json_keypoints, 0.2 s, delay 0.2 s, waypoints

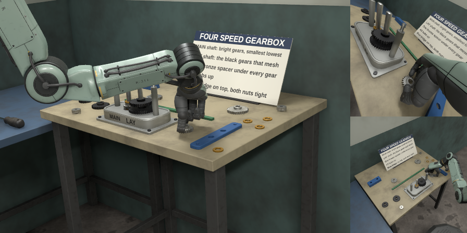R 536 -182 6, -6 10 -99, 85 52 0, 16, tips 23 31 128, 23 81 130, 8 52 90, -13 49 80. Base. Camera -426 -1104 494, 67 67 -32, 69 -72 -6
{"arm": {"points": [544.1, -193.9, 124.8, 520.8, -191.0, 5.8, 551.8, -172.2, 5.7], "thumb": [22.8, 31.4, 128.3], "index": [23.4, 81.4, 130.1], "middle": [8.2, 52.1, 89.8], "ring": [-13.4, 48.7, 79.6]}, "base": [0.0, 0.0, 0.000]}

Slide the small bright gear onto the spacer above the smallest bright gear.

{"arm": {"points": [544.0, -193.9, 122.3, 523.4, -189.3, 3.3, 548.7, -173.9, 3.2], "thumb": [22.5, 39.5, 129.1], "index": [23.3, 81.7, 130.6], "middle": [8.2, 52.1, 90.0], "ring": [-13.4, 48.7, 79.7]}, "base": [-0.7, 0.0, 0.000]}
